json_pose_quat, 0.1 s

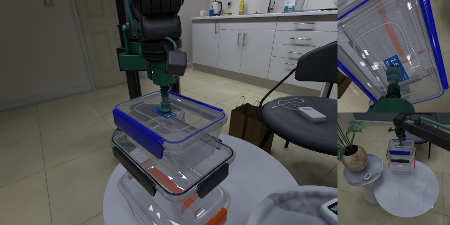R 966 364 331, 0 0 -100, 62 -78 0, 40. Camera 1295 444 491, -87 -20 -44, -19 98 -6
{"arm": {"position": [0.966, 0.364, 0.331], "rotation": [0.000, -0.944, -0.331, 0.001], "gripper": 0.040}}

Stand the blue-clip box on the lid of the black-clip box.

{"arm": {"position": [0.959, 0.362, 0.359]}}
